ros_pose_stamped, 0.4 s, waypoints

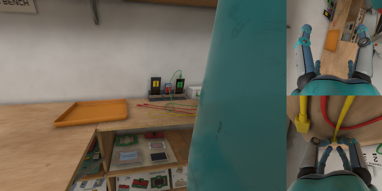R 19 -749 18, -32 -59 -74, 37 -80 48, 20, tips 0 -16 121, 16 0 122, 0 17 123, -16 0 122. L 343 41 443, 6 -83 -55, -100 -2 -9, 126, tips 0 73 123, 73 0 123, 0 -73 123, -73 0 123. Base. Head -57 20. Camera 126 -78 281, 51 -79 -34, -84 -54 0
right_pose: {position: {x: 0.0186, y: -0.7493, z: 0.0178}, orientation: {x: 0.923, y: 0.132, z: -0.214, w: 0.290}}
right_gripper: {position: 0.0196}
right_thumb: {thumb_x: 0.0000, thumb_y: -0.0157, thumb_z: 0.1210}
right_index: {index_x: 0.0162, index_y: 0.0000, index_z: 0.1220}
right_middle: {middle_x: 0.0000, middle_y: 0.0173, middle_z: 0.1230}
right_ring: {ring_x: -0.0159, ring_y: 0.0000, ring_z: 0.1225}
left_pose: {position: {x: 0.3427, y: 0.0410, z: 0.4427}, orientation: {x: 0.613, y: -0.632, z: 0.365, w: 0.303}}
left_gripper: {position: 0.1261}
left_thumb: {thumb_x: 0.0000, thumb_y: 0.0727, thumb_z: 0.1231}
left_index: {index_x: 0.0728, index_y: 0.0000, index_z: 0.1231}
left_middle: {middle_x: 0.0000, middle_y: -0.0728, middle_z: 0.1231}
left_ring: {ring_x: -0.0728, ring_y: 0.0000, ring_z: 0.1231}
base: {forward: 0.0000, left: 0.0000, turn_left: 0.000}
head: {pan: -1.001, tilt: 0.350}

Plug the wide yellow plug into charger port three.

right_pose: {position: {x: 0.0183, y: -0.7491, z: 0.0165}, orientation: {x: 0.924, y: 0.132, z: -0.214, w: 0.289}}
right_gripper: {position: 0.0204}
right_thumb: {thumb_x: 0.0000, thumb_y: 0.0039, thumb_z: 0.1086}
right_index: {index_x: -0.0139, index_y: 0.0000, index_z: 0.1006}
right_middle: {middle_x: 0.0000, middle_y: 0.0400, middle_z: 0.1286}
right_ring: {ring_x: -0.0387, ring_y: 0.0000, ring_z: 0.1280}
left_pose: {position: {x: 0.3428, y: 0.0406, z: 0.4427}, orientation: {x: 0.613, y: -0.632, z: 0.365, w: 0.303}}
